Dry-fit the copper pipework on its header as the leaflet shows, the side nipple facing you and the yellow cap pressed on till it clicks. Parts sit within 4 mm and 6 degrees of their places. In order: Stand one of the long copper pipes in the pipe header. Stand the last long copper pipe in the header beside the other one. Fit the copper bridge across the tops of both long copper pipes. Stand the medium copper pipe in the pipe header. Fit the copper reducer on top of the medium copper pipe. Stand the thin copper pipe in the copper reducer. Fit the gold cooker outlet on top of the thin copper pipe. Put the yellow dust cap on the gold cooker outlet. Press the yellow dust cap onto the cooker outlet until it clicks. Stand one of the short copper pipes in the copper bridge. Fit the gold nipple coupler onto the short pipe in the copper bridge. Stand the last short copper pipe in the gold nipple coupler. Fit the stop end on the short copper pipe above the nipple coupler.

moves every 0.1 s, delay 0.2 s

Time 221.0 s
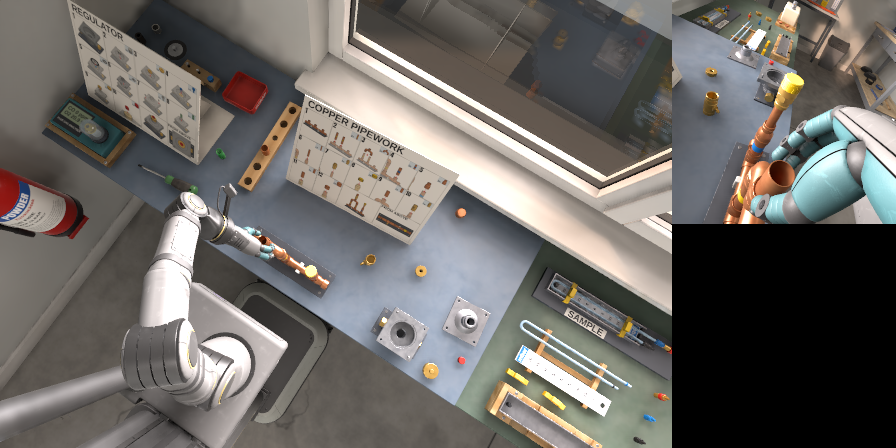C579 R463735286525594521566499425035t512516605i518563605m504563606e443646232

R525492513501505499500
R539496520502507498500
R550502522502508498500
R558510520501510498500
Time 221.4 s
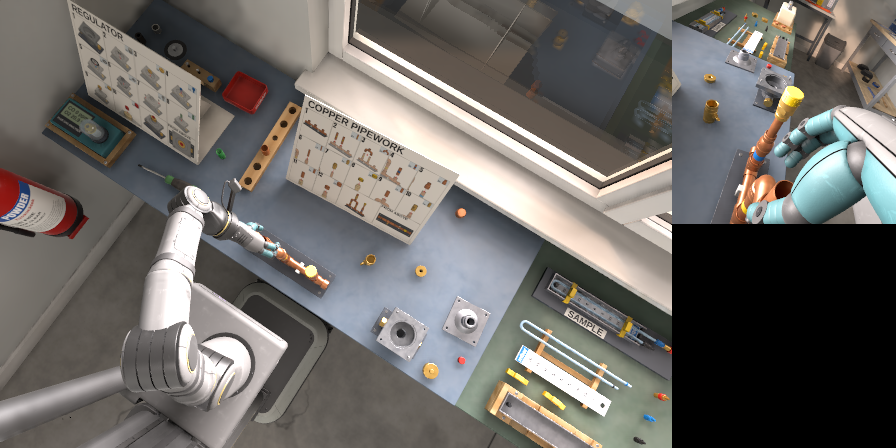C579 R467732288526594521564499423044t512511605i518568605m504568606e443646232

R561518515501510499500
R561527508501511499500
R558534501501511500500
R555539495501510500500
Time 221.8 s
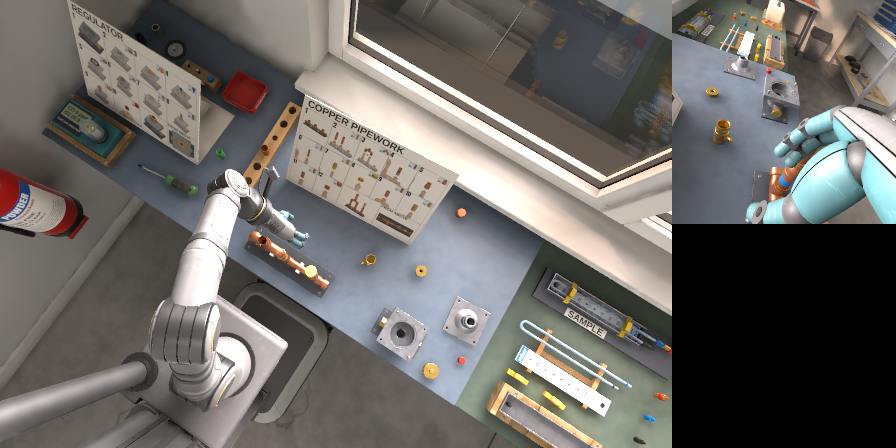C579 R485735295530593519555499416044t512511605i518568605m504568606e450649240

R553542490501510499500
R551543486501509499500
R549544483501509499500
R547544481501508499500
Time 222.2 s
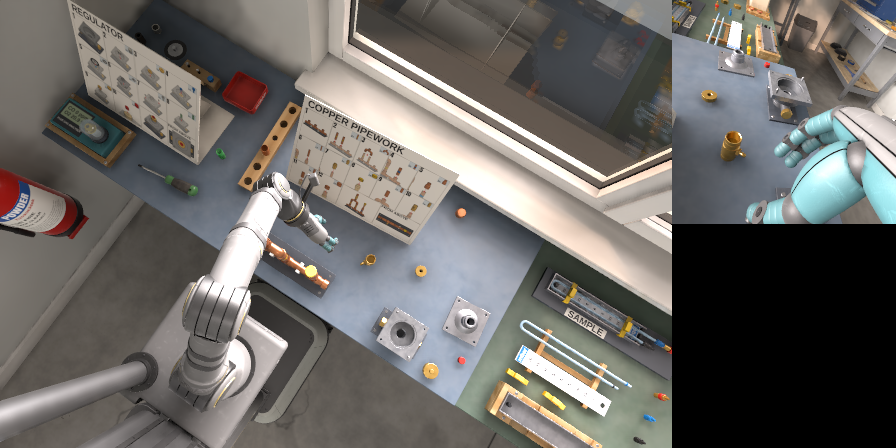C579 R503748293532593516544500410044t512511605i518568605m504568606e459656247

R544543478501508498500
R542540477501507497500
R535533479501506497500
R527525483501505498500
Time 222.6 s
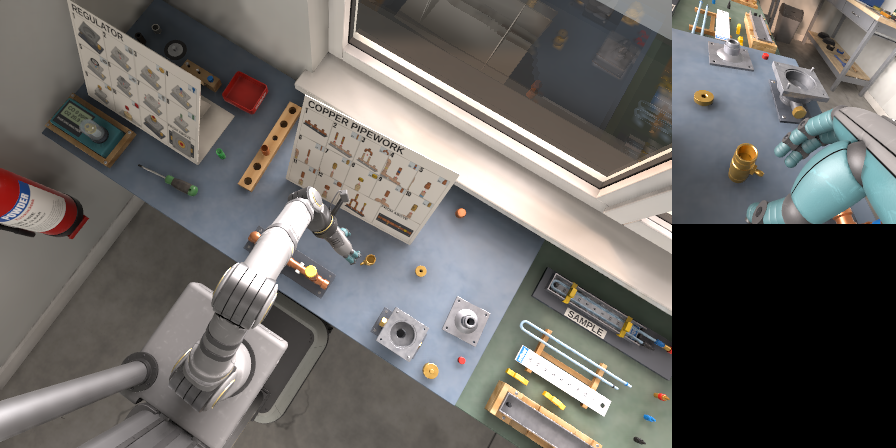C579 R519762287535593513535500406044t512511605i518568605m504568606e468664252

R518516489
hold
hold
R501501499
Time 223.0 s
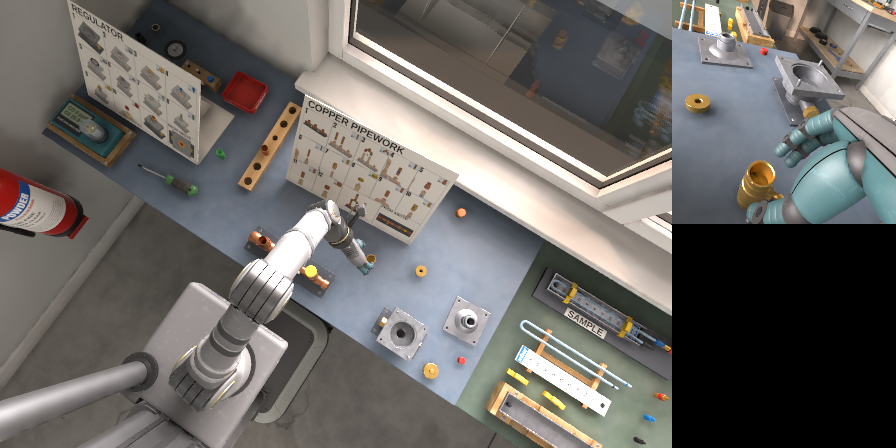C579 R527771281538592512530500405044t512511605i518568605m504568606e473670254

hold
hold
R503507498500500499500
R507514496t500503500i500497500m500497500
R509519495t501505500m500498500
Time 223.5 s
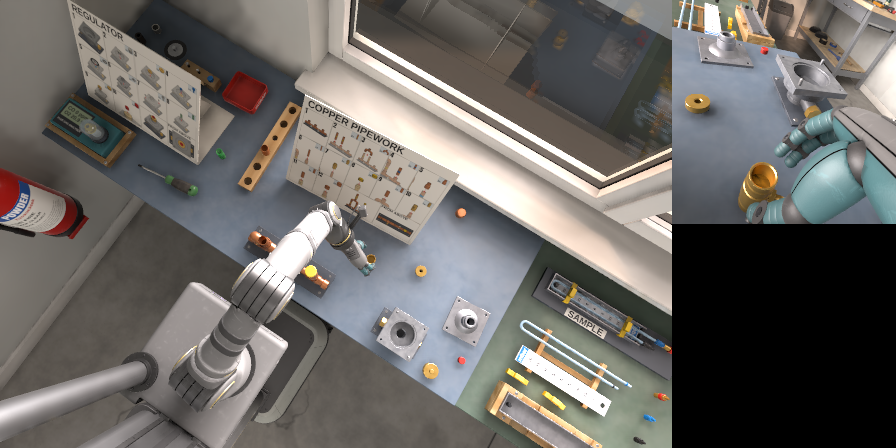C579 R528772281538592512530500405044t512511605i518568605m504568606e474671255

R508520496500500499500t500502500i500498500m500498500
R506514498t500504500i500498500m500498500
Rt500499500i500499500m500499500
R501502500t500499500
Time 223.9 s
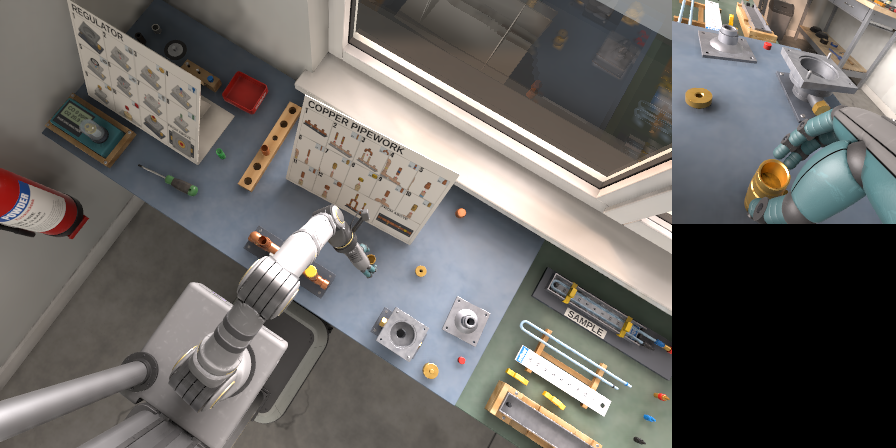C579 R531778279539591512530499405038t513515605i518565605m504565606e476675257

Rt500503500i500497500m500497500
Rt500509500i500492500m500491500
R500500500t500502500i500498500m500498500
Rt500506499i500496499m500497499
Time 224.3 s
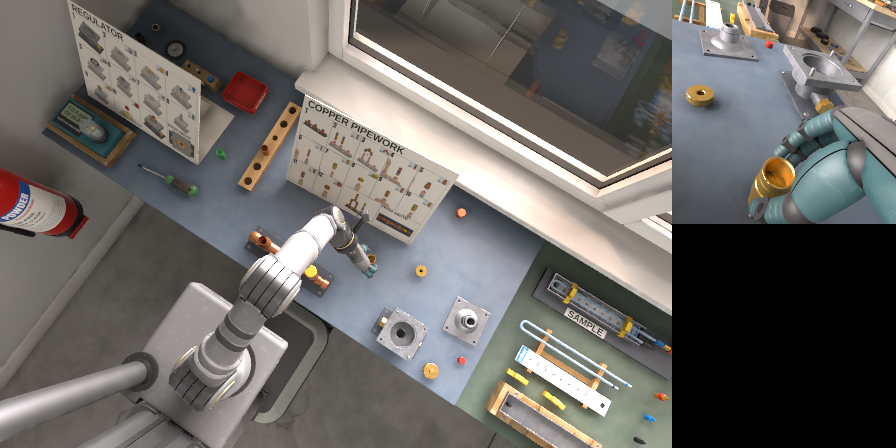C579 R531778279539591512530499405034t513516605i518563605m504563606e476676257

Rt500504500i500496500m500495500
Rt500505500m500495500
Rt500499500i500496500m500498500
Rt500503499i500499500
Rt500507498i500499499m500499499
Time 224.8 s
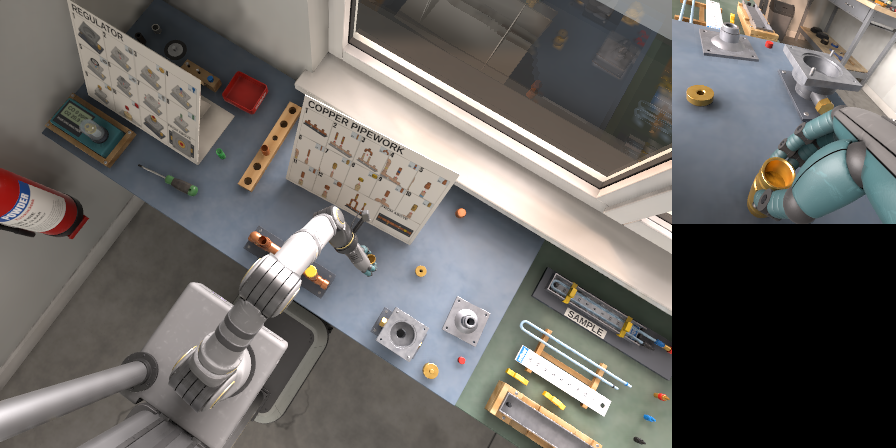C579 R531778279539591512530499405023t513521605i518557605m504557606e476676257

hold
Ri500497499m500497499
hold
hold
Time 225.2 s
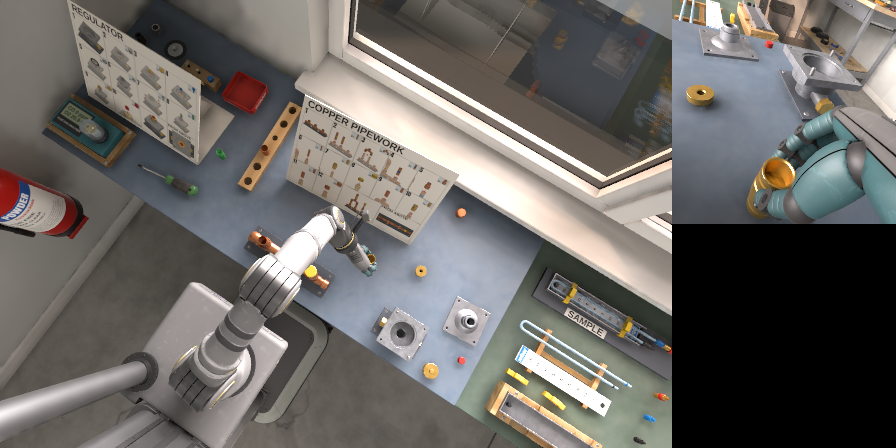C579 R531778279539591512530499405022t513522604i518557605m504558605e476676257

R500489501501498500500
R498477502501495499500
R492461505501491498500
R484448507501487497500
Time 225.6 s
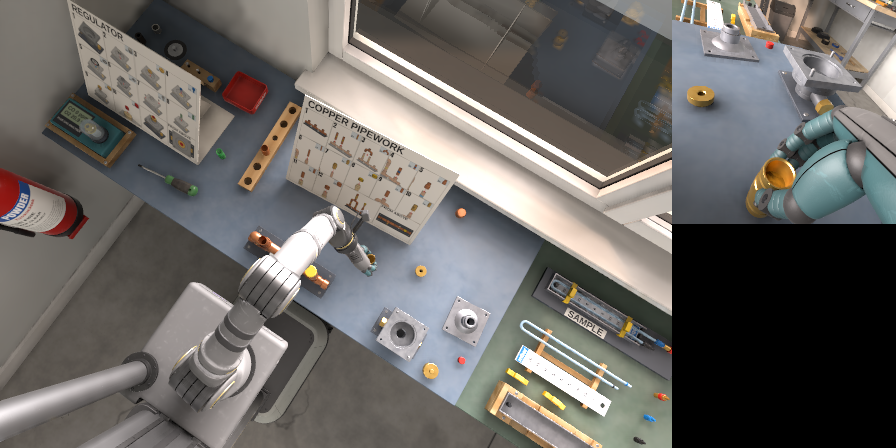C579 R531777280539591513531500405021t513522604i518556605m504557605e476675257

R477439507501485497500
R472435506501484497500
R469435504501484498500
R466435502501485498500
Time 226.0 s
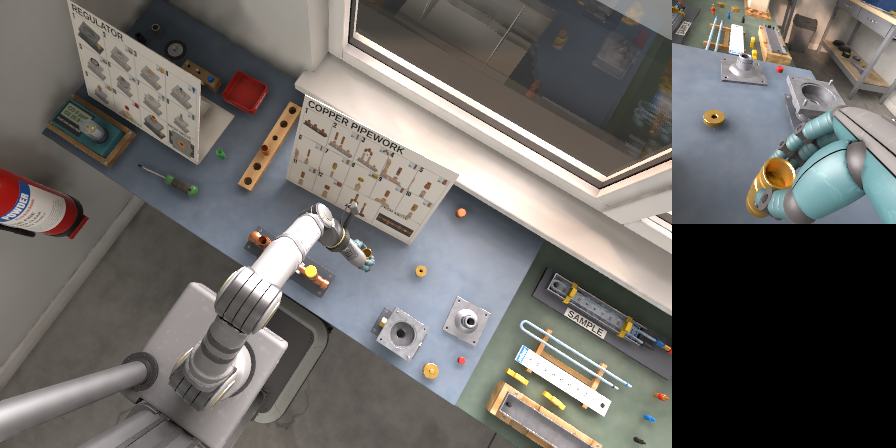C579 R524757282540589521547500412021t513522604i518556605m504557605e466659248

R462437501501485499500
R458440500500486499500
R453444499500486500500
R449449499499486500500
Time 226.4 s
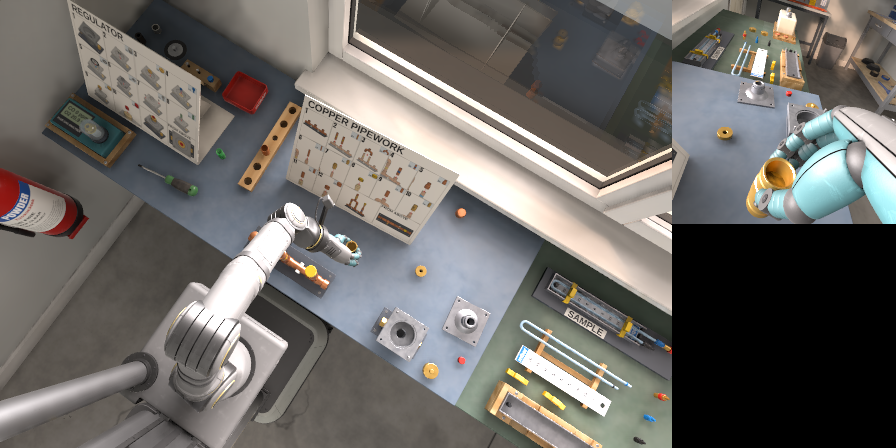C579 R514739283537588528560500420021t513522604i518556605m504557605e456650237

R443456498499487501500
R438464497499488501500
R433474496498489502500
R431482496497490502500
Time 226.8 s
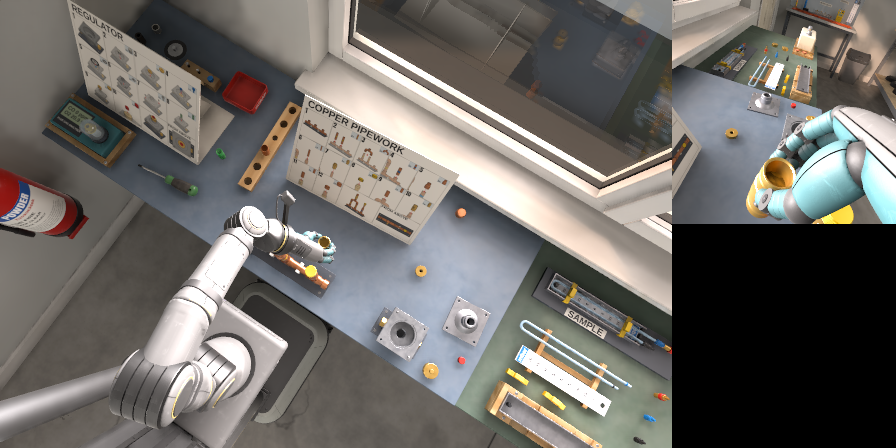C579 R496723283533588533571500430021t513522604i518556605m504557605e442644222

R432491496497492503500
R436498496497494503500
R447502497497497503500
R461504498
